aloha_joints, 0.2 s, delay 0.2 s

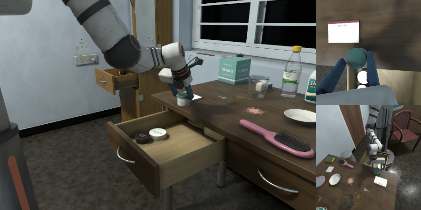R joints -1 31 82 16 -56 -149, 440 -442 785, 44 -25 -86, -49 -87 0, 67. Torso joints 816. Camera -427 -505 1079, 91 20 -36, 21 -98 -2
[-0.009, 0.539, 1.435, 0.278, -0.977, -2.605, 0.70, 0.816]

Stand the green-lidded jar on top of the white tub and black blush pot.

[0.034, 0.493, 1.346, 0.247, -0.926, -2.638, 0.70, 0.816]
